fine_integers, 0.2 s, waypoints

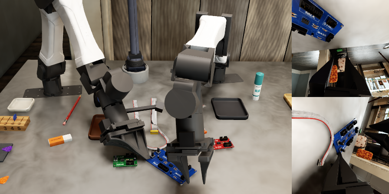R 456 -32 16, 76 24 -60, 50 37 78, 0. L 582 57 46, 52 -2 -85, 37 91 20, 31. Camera 1047 -132 550, -85 14 -52, 16 99 0
45570,-3237,1571,12028,20520,8752,0,58175,5697,4625,5731,25332,1273,3147

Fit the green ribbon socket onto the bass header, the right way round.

45569,-3243,1574,12027,20500,8745,0,58845,5691,4285,3872,25420,932,3148
